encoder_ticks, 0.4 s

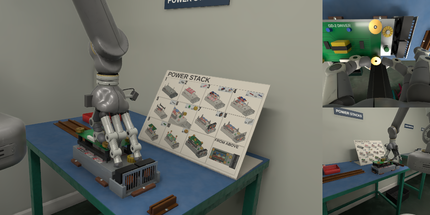R joints 25 11 10 140 -12 34 87, 386 -89 103, 0 0 -100, -30 -95 0, 28, tips 0 -27 157, 30 107 170, 0 24 160, -30 109 169. Torso joints 748. Base. Camera -133 -564 391, 84 49 -24, 52 -85 6
2329,2178,2160,3641,1907,2430,3043,28,0,-27,157,30,107,170,0,24,160,-30,109,169,748,0,0,2048

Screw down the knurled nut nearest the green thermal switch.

2444,2184,2284,3641,1848,2432,2565,18,0,-21,158,30,125,157,0,20,160,-30,125,157,748,0,0,2048
